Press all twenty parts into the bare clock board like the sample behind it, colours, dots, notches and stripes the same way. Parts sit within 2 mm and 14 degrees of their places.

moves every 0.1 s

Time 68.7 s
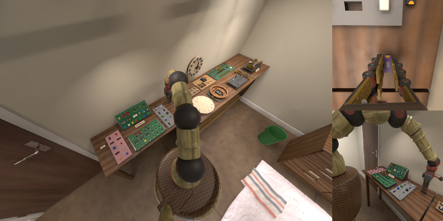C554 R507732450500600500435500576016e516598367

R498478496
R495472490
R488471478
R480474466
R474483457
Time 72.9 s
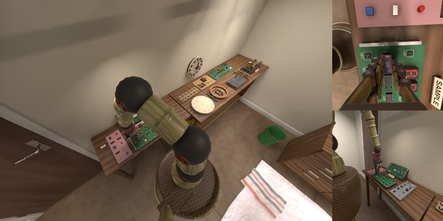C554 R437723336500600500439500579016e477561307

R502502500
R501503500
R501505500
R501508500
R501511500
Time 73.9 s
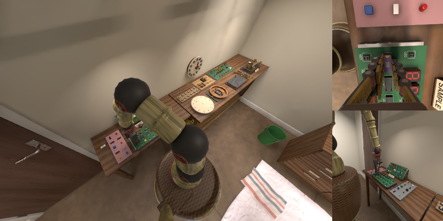C554 R436725337500600500439500579016e474563310

R501501500
R501499500
hold
hold
R502498499
hold
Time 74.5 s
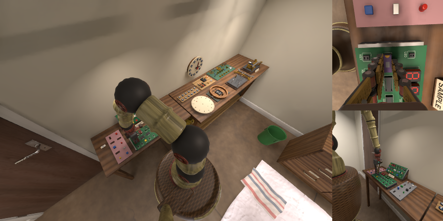C554 R437725336500600500439500579016e475563308

hold
hold
R502498500500500500510
R502498500500500500507
hold
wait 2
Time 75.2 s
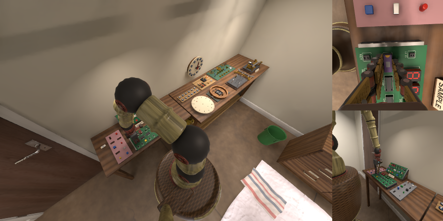C554 R438725336501600500439500579022e476562308

hold
hold
hold
R500495500
R501491501500501501500
R505486507500504501500
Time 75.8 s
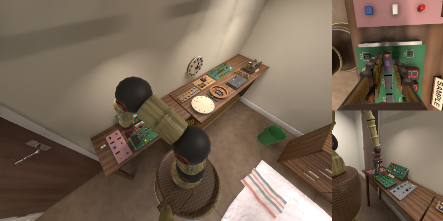C554 R438723336500600500440500580023e476561308

R511484515500509500529
R519487528500515500500
R525492539500521500500
R529496546501527501500
R530497547501530501500
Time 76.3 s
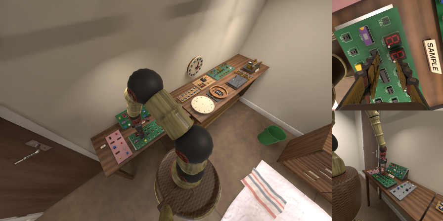C554 R448719354499600500471499596040e484559314

R531498547501532501500
R531499547501534500500
R531499548501535501500
R530499548502535501500
R530499548502534501500
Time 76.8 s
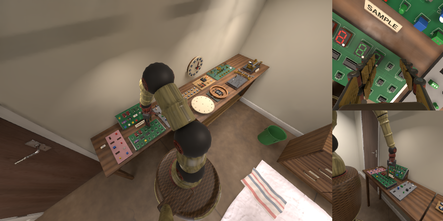C554 R462719376497600502526499597052e493561326

R529499548501533501500
R527498549501531502500
R525498550501529502500
R522499550501525501500
R519499552502520501500
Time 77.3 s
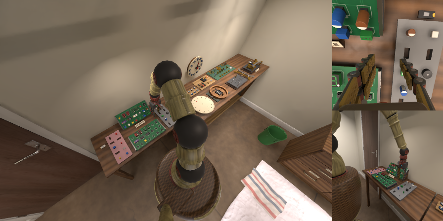C554 R476719404496600504575500567052e501567339

R513498553502512501500
R507498553502504501500
R497500552
R489503550
R487510543502500500500
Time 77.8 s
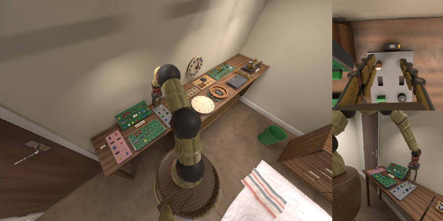C554 R476720432495600505579501561052e502579352

R489517532
R493519517
R497514507
R499507500
R500502498
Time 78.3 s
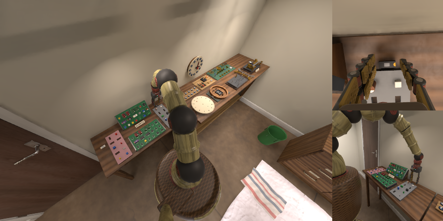C554 R474728439495600507579500561052e500589359

hold
hold
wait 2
R500498498
R499497497
hold
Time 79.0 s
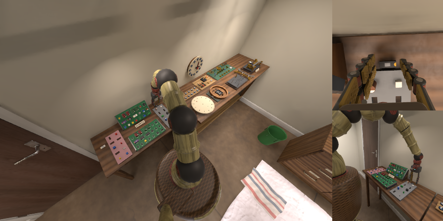C554 R474728439495600507579500561052e500589359

hold
hold
R500501499
R500503499
R500506499
R500506500
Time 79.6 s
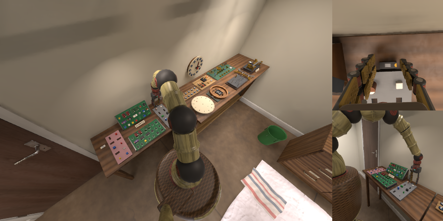C554 R474730439495600507579500561052e500590359

R500506500
R499504500
R499502499
hold
hold
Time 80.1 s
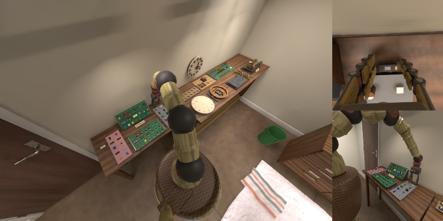C554 R474733439495600507579500561052e500592360

R500498499500500500479
hold
hold
hold
hold
hold
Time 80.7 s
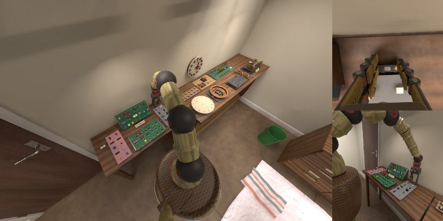C554 R474733439495600507579500561040e500592360

R500498498
hold
hold
R500498499500500500490
hold
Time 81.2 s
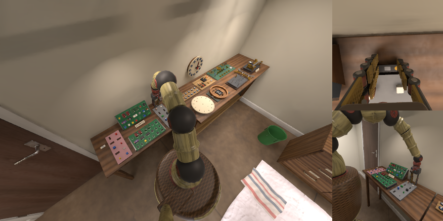C554 R474733439495600507579500561039e500592360

hold
hold
hold
hold
R500496498
R500494499
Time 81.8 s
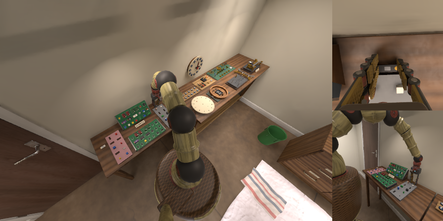C554 R474733439495600507579500561039e500592360

R499493505
R498495510
R498499510
R499503508
R500502504
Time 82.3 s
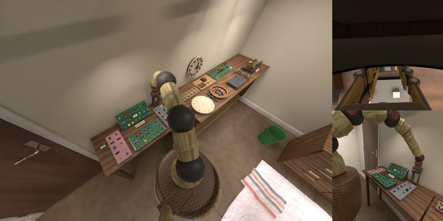C554 R473732444495600506579500561039e499595362

R500500500
R500499498
hold
hold
R500498499500500500510
R500498499500500500507
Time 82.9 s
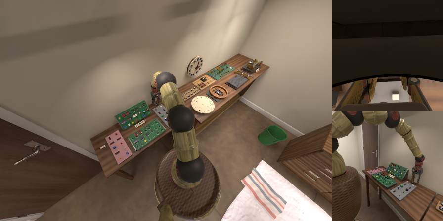C554 R473733444495600507579500561039e499595362

hold
hold
hold
hold
hold
hold
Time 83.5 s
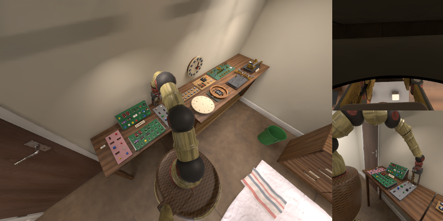C554 R473733444495600506579500561046e499595362

R500494499
R500489498
R501483496500505501500
R502479490500511501484
R505478480499518501500
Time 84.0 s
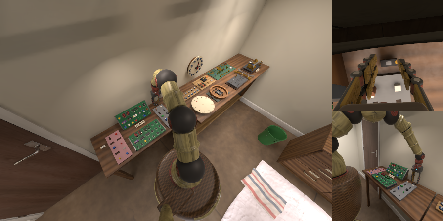C554 R474726441494600507585501553046e500591360

R508480470498524501500
R512486461497530501500
R513492456496534500500
R512497459496533500500
R509498468497530500500
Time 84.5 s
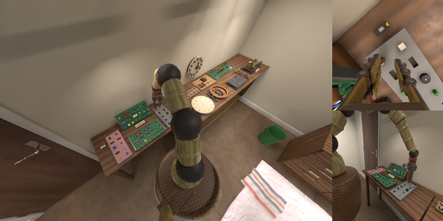C554 R479722423497600505600504500030e502577351

R505499481497524500500
R502499494497521500500
R497499512497523500500
R493499527498528499500
R490500537498532499500
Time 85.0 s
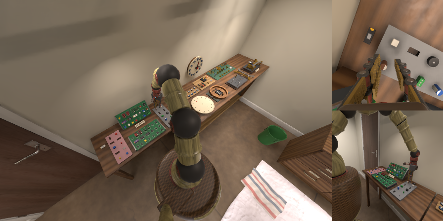C554 R478722427499600502589502455030e502579352

R489503539498533499500
R490506535499528500500
R492509527500522500500
R496511516501515500500
R498510507501509500500
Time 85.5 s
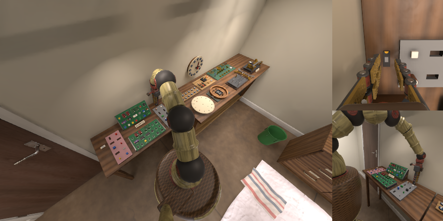C554 R475728442500600499563499422030e499593362

R499506501501504500500
hold
hold
hold
R500501498
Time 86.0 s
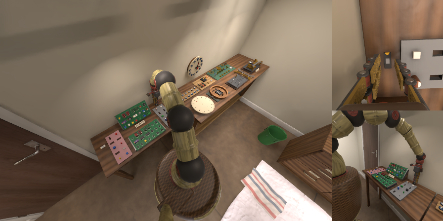C554 R475729442500600500562500421030e499594363

R500503498
R500505498
R500505499
R500505498
R500504498
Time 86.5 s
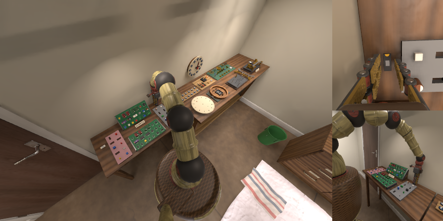C554 R475732442500600500562500421030e498596363

R500502499
hold
hold
R500498498500500500480
hold
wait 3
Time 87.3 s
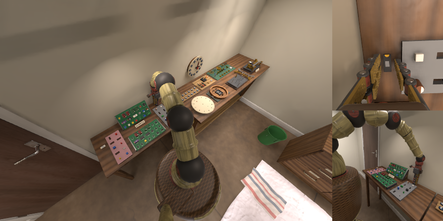C554 R475733442500600500562500421029e498597364

hold
hold
hold
hold
hold
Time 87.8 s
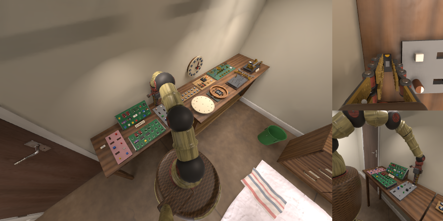C554 R475733442500600500562500421017e498597364

hold
hold
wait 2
R500493499
R501487498500499500500
R501479496500494500500
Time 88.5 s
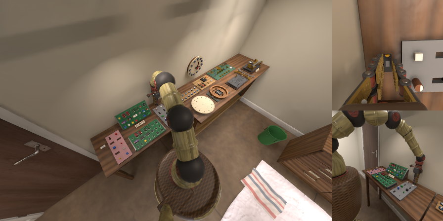C554 R475731442500600500562500422016e499596363

R502474491500488500500
R505472478500479500500
R509474464500470500500
R512482452500463500500
R511490447500459499500
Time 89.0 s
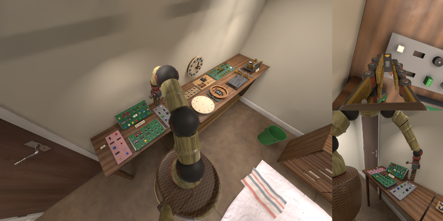C554 R477720431499600501586501448016e501579353

R506497445499456499500
R499499447499454499500
R493499448499453499500
R489499450499453499500
R485498451499453500500
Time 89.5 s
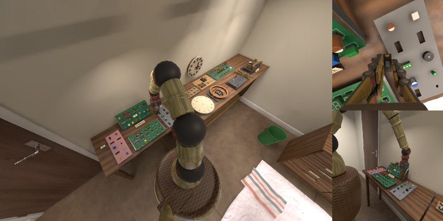C554 R477719402500600501593500536016e500568340

R483499452499453500500
R481498454499454500500
R480499454499454500500
R478498454500453500500
R476499453500453500500
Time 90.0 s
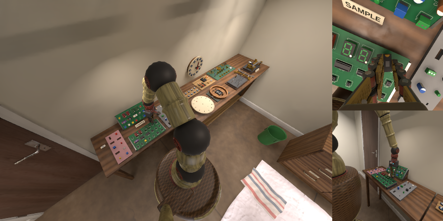C554 R467719378500600501535499594016e494562328

R475499452499454500500
R475499452499455500500
R476499453499459500500
R477499455499464501500
R480501461499472501500
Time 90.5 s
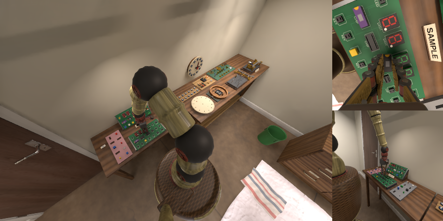C554 R454719354501600501459499591016e487558316

R484503468499478501500
R489506479499486501500
R495507489499492500500
R499505496
hold
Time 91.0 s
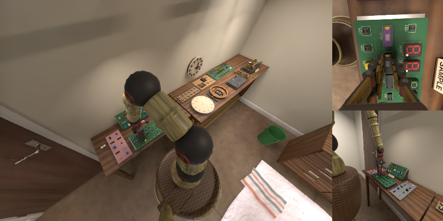C554 R448723344501600500439500579016e482560312

R501498500500500501500
R501498500
hold
hold
hold
R502499501
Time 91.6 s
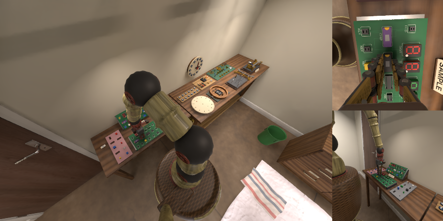C554 R448723344500600500438500579016e482560312

R502499502
hold
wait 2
R502499500
R502501501
R502502501
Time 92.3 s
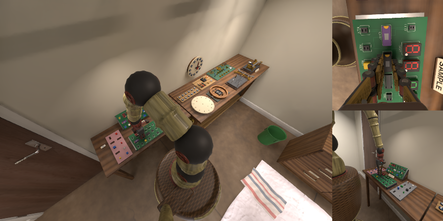C554 R449723345500600500438500579016e482560313

R502503500
R501505500
R501508500
R501511500
R501515500
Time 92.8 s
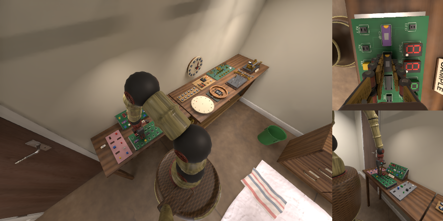C554 R448725346500600500439500579016e480562315

hold
hold
R501506500
R501502500
R501500500
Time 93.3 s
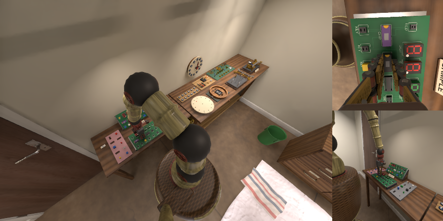C554 R448725345500600500439500579016e480562315

R501499500
R501498500
hold
hold
R501498500501500500510
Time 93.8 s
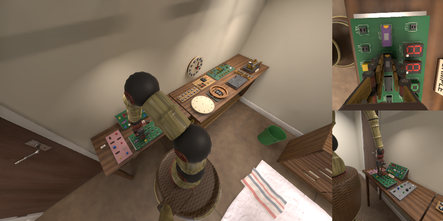C554 R449725345500600500439500579016e481562314

R501498500501500500507
hold
hold
hold
hold
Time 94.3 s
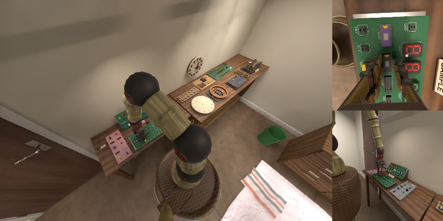C554 R448725345500600500439500579023e481562314

hold
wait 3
R502499499
hold
hold
hold
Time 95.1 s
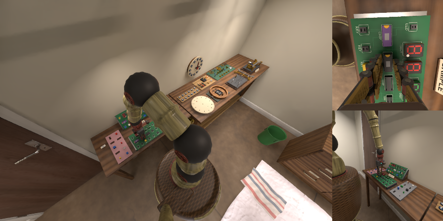C554 R449725345500600500439500579023e481562314

R501495500
R500490500
R492485498
R481484495500500500506
R465487492
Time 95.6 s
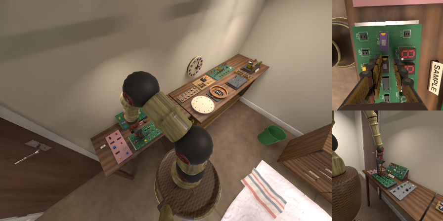C554 R443720343500600501439500579023e481559311

R453492489
R446496487
R445498487499500501500
R446499487
R447498488
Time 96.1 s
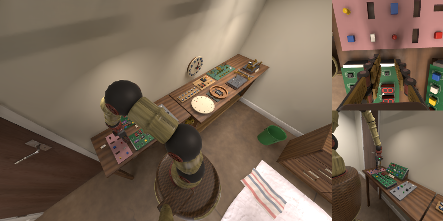C554 R415719337501600500439500579029e469564307

R447498487
R446498487
R445498487
R446499488500499501500
R446500488
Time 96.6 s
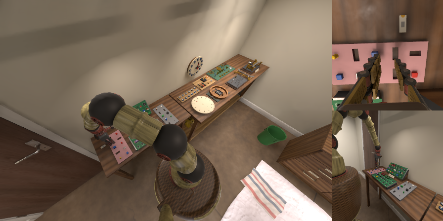C554 R389719332501600500438500579029e454572303

R448503488
R455511489
R466518492
R481520495
R493516499
